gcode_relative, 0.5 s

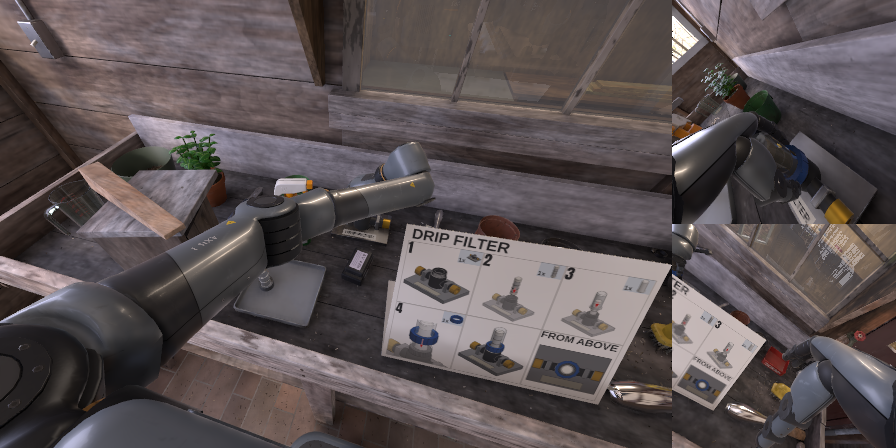R 360 -487 362, 0 0 -100, 100 0 0, 96, tips 17 -13 122, 29 106 123, 6 107 125, -18 107 121. L 700 101 94, 1 -1 -100, -26 -96 1, 48, tips 16 -15 124, 27 -80 125, 6 -79 124, -15 -74 121. Base. Head 16 47. Camera 126 22 630, 66 19 -73, 28 -96 0

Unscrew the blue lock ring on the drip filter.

T2 G91 G1 X0.1 Y-0.1 Z0.0 A0.0 B-0.2 C-1.9 S57.2
T2 M100 (thumb) -2.8 12.1 0.1
T2 M100 (index) 0.2 -8.7 0.1
T2 M100 (middle) 0.0 -7.4 0.0
T2 M100 (ring) 0.4 -5.1 0.0
